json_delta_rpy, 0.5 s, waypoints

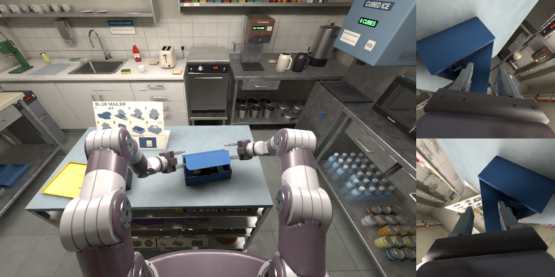R 611 -105 1018, 37 78 -51, -68 -14 -72, 55. L 564 130 1015, 63 -59 -50, 69 14 71, 55. Base. Head 0 43. Camera 27 0 1666, 72 0 -69, 0 -100 0

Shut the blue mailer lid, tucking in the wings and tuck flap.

{"right": {"position": {"x": 0.8, "y": 20.3, "z": 5.0}, "rotation": {"roll": 0.1, "pitch": 0.0, "yaw": 0.1}}, "left": {"position": {"x": 7.9, "y": -17.9, "z": 4.4}}, "base": {"forward": -0.9, "left": 0.0, "turn_left": 0.0}}
